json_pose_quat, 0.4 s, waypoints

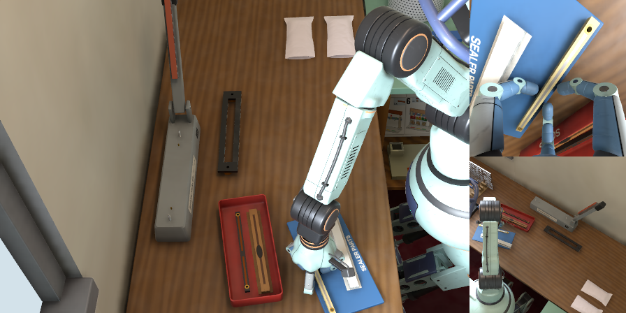R 278 296 7, 0 0 -100, 93 37 0, 33, tips 0 -25 132, 21 12 132, -21 12 132. Base. Camera 287 1017 1317, 12 -62 -77, -99 -9 -8
{"arm": {"position": [0.278, 0.296, 0.007], "rotation": [0.000, 0.563, 0.826, 0.002], "gripper": 0.033, "thumb": [0.000, -0.025, 0.132], "index": [0.021, 0.012, 0.132], "middle": [-0.021, 0.012, 0.132]}, "base": [0.000, 0.000, 0.000]}

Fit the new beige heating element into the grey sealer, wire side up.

{"arm": {"position": [0.276, 0.294, 0.008], "gripper": 0.010, "thumb": [0.000, -0.013, 0.132], "index": [0.011, 0.006, 0.132], "middle": [-0.011, 0.006, 0.132]}}
